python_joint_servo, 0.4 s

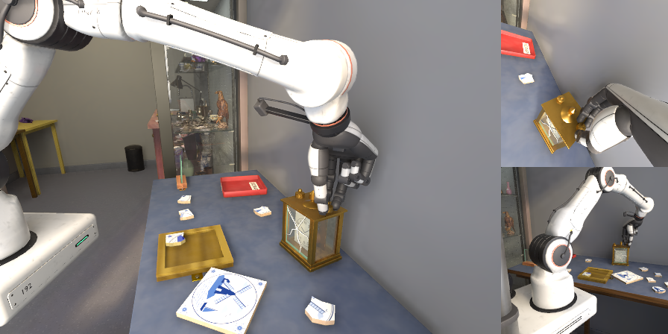R joints 3 38 70 19 66 -92, 773 80 158, 0 0 -100, 59 81 -1, 14, tips 22 49 176, 33 85 178, 9 84 178, -14 60 80, -31 60 72. Torso joints 508. Base. Camera 627 -439 398, -4 95 -30, 100 4 -1
arm.servo_j([0.061, 0.664, 1.225, 0.339, 1.146, -1.606])
arm.gripper.move(0.014)
arm.move_thumb(0.022, 0.049, 0.176)
arm.move_index(0.033, 0.085, 0.178)
arm.move_middle(0.009, 0.084, 0.178)
arm.move_ring(-0.014, 0.060, 0.080)
arm.move_little(-0.031, 0.060, 0.072)
torso.move(0.508)
base.move(0.000, 0.000, 0.000)

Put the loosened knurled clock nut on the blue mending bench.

arm.servo_j([0.078, 0.786, 1.022, 0.254, 1.434, -1.882])
arm.gripper.move(0.000)
arm.move_thumb(0.022, 0.057, 0.174)
arm.move_index(0.033, 0.082, 0.177)
arm.move_middle(0.008, 0.080, 0.176)
arm.move_ring(-0.014, 0.062, 0.079)
arm.move_little(-0.030, 0.059, 0.072)
